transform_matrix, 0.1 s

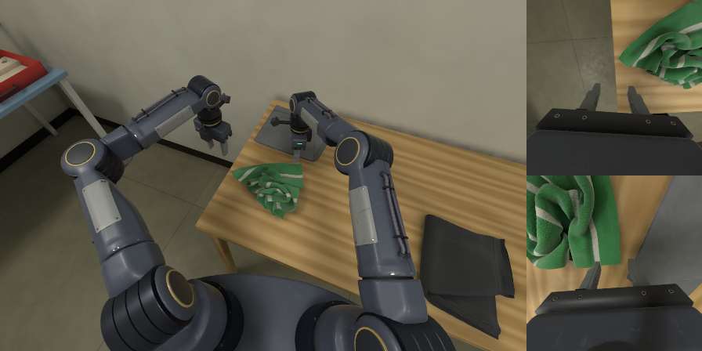R 648 -30 82, -7 -1 -100, 99 8 -7, 50. L 560 240 169, 0 0 -100, -40 -92 0, 50. Base. Head 8 55. Camera 46 11 782, 57 8 -82, 14 -99 0
right matrix: -0.084 0.994 -0.070 0.648 0.996 0.084 -0.010 -0.030 -0.004 -0.071 -0.998 0.082; gripper: 0.050
left matrix: 0.916 -0.401 -0.003 0.560 -0.401 -0.916 -0.004 0.240 -0.002 0.005 -1.000 0.169; gripper: 0.050
base: 0.000 0.000 0.000
head: 0.139 0.959

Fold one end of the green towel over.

right matrix: -0.084 0.994 -0.070 0.649 0.996 0.083 -0.010 -0.031 -0.004 -0.071 -0.997 0.077
left matrix: 0.846 -0.532 -0.005 0.569 -0.532 -0.846 -0.004 0.227 -0.002 0.006 -1.000 0.150
head: 0.137 0.959
